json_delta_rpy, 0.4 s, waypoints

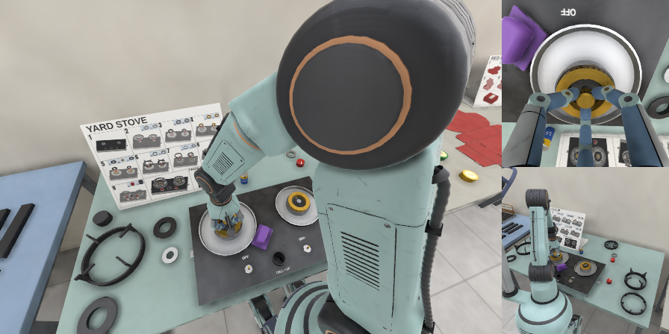R 319 120 94, 0 -1 -100, 61 79 0, 22, tips 0 -19 146, 17 9 146, -16 10 145. Base. Head -28 49. Camera 44 174 684, 58 -30 -76, -46 -89 0

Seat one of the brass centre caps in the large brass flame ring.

{"arm": {"position": {"x": 0.0, "y": 0.1, "z": 1.0}, "grip": 0.21, "thumb": {"thumb_x": 0.0, "thumb_y": -5.0, "thumb_z": 0.4}, "index": {"index_x": 3.2, "index_y": 2.4, "index_z": 0.2}, "middle": {"middle_x": -2.9, "middle_y": 1.9, "middle_z": 0.7}}}
